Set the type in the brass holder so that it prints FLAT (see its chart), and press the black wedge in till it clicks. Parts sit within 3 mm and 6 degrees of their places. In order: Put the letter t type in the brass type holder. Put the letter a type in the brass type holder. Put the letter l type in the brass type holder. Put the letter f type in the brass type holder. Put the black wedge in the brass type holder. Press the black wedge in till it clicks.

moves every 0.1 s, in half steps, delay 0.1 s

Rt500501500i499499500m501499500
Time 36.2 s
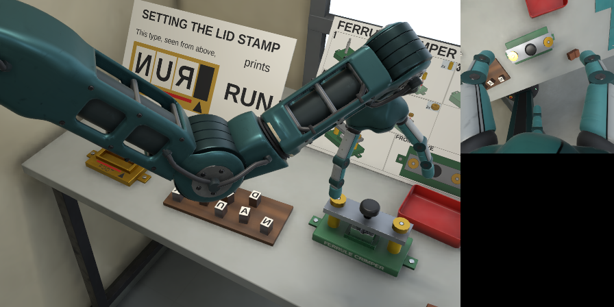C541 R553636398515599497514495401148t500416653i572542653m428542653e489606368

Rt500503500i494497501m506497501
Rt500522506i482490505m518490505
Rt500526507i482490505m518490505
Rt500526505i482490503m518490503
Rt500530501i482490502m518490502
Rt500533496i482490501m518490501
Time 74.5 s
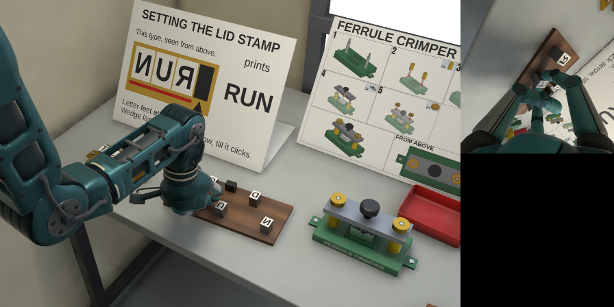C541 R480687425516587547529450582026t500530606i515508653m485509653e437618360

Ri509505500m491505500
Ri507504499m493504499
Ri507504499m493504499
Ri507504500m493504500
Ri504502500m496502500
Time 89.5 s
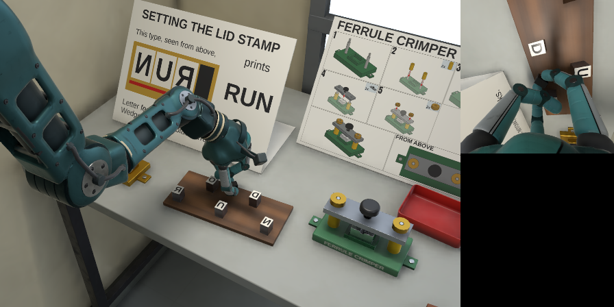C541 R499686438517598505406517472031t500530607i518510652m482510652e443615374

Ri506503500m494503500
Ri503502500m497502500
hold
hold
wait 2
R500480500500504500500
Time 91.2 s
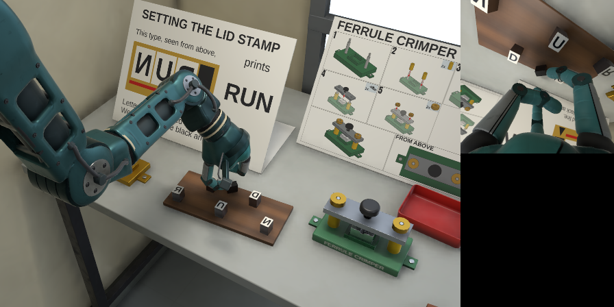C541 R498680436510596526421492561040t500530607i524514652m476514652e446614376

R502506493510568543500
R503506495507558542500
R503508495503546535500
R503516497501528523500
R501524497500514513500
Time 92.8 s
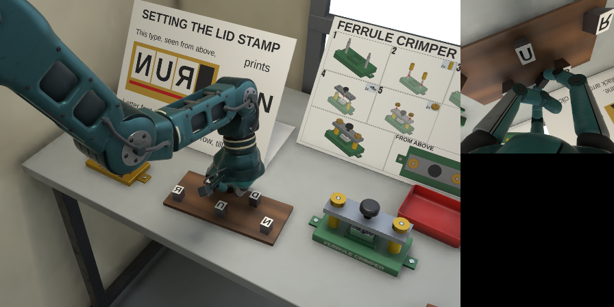C541 R498687435491594532473466590031t500530606i518511653m482511653e457609384

Ri497498500m503498500
Ri496498499m504497499
Ri495497499m505497499
Ri495497498m506497498
Ri494497497m506497497
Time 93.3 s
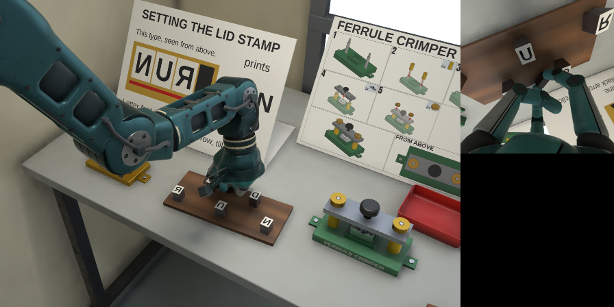C541 R498687435491594532473466590030t500530607i517510653m483510653e457609384

hold
hold
R500476500
R496452501500498500500
R473444509499492492500
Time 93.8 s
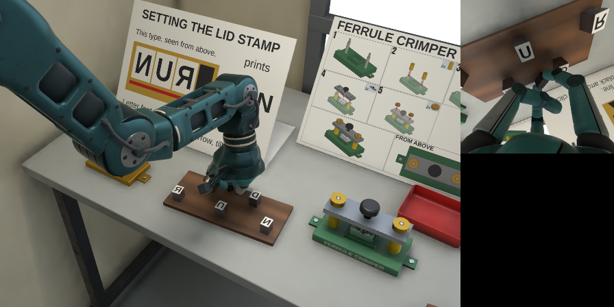C541 R498682435491594532473466590030t500530606i517510653m483510653e456610383

R445454518499484484500
R411466531501472477500
R388478538500462475500
R376488540500456479500
R377496542498454488500
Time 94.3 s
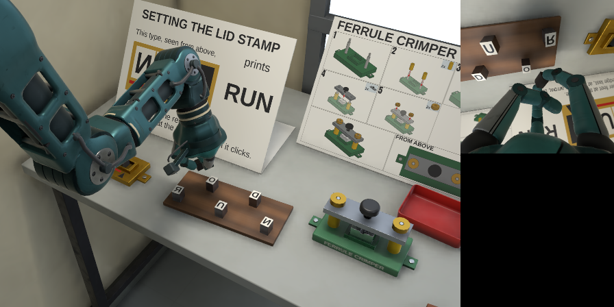C541 R475674442500595531445474580030t500530606i517510653m483510653e441615377

R377504542499452498500
R381508542499452504500
R395510538499454511500
R412512533499460515500
R443520520500474513500
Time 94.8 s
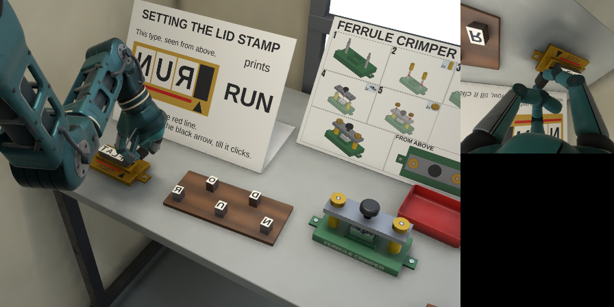C541 R447676452485595527419473552030t500530606i517510653m483510653e435614380

R474526510501488508500
R494526502
R500520500
R502512499
R500504500
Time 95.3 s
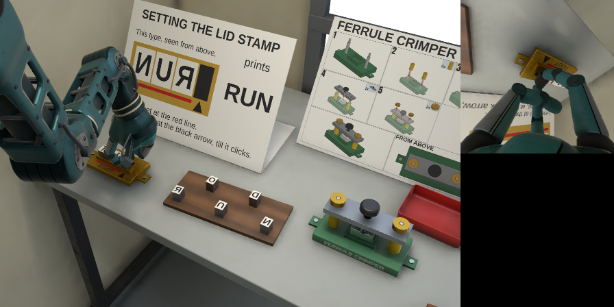C541 R443682454480595526417470547030t500530607i517510653m483510653e434614382

hold
hold
R498504501501498502500
R496506501501498504500
R497510503501498504500
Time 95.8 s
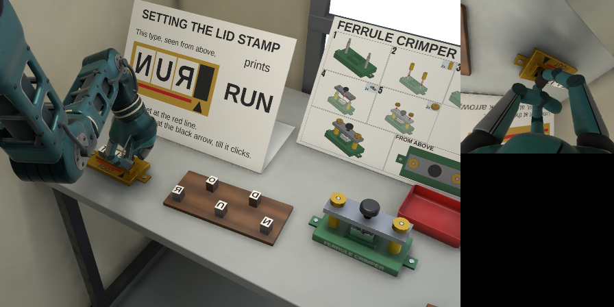C541 R442682454479594526417468547030t500530606i517510653m483510653e434614382

R499510503
R497508499
R496506495
R499506496495500504500
R503508501488500508500
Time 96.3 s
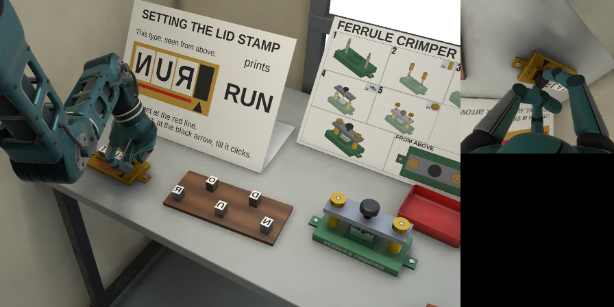C541 R442684454477594526418467546030t500530606i517510652m483510653e435614382

R504510505486500509500i501500500m501500500
R504508505485500507500
R501504504491500505500m502499499
R500500500i498499500
Ri497498499m503498498
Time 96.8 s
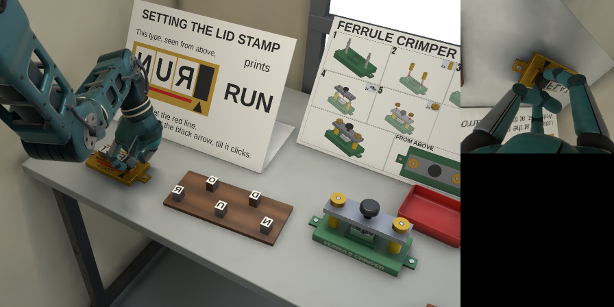C541 R442686454472594517420467550031t500530607i519511653m482510653e436611389

Ri495497499
Ri504502499m496502499
Ri508505499m492505499
Ri507504498m492505499
Ri506504500m494504500
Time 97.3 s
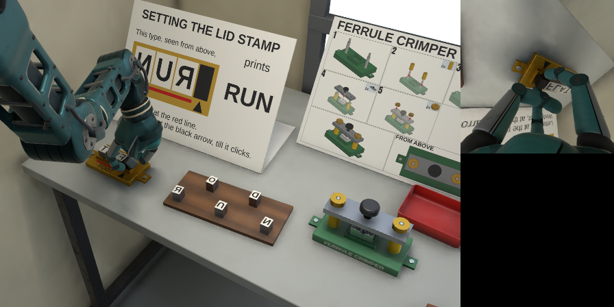C541 R442686454472594517420467550039t500530606i523514652m476514651e436611389

Ri501501501m499501501
Ri499500501m502499501
hold
hold
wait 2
R500488500
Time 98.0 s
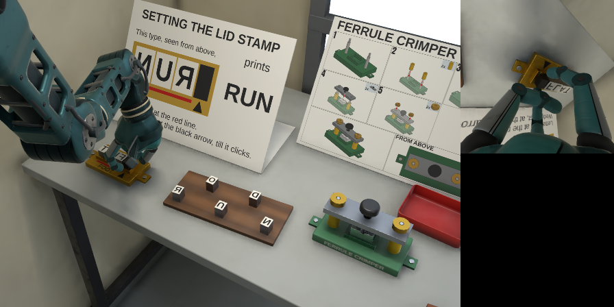C541 R442686454472594517420467550040t500530606i524514652m476514652e436611389

R500478500
R497476503
R493480504
R493488504
hold
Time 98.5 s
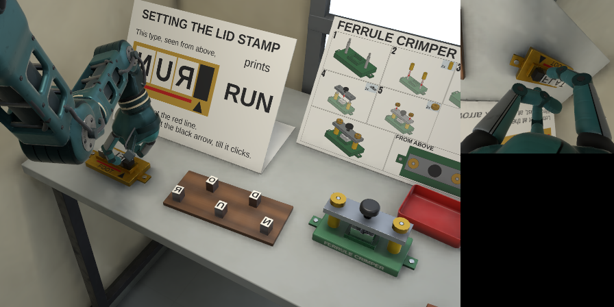C541 R441681455472594517419467549040t500530606i524514652m476514652e436611389

hold
hold
Ri491495500m508495501
Ri493496501m507496501
Ri493496501m507496501
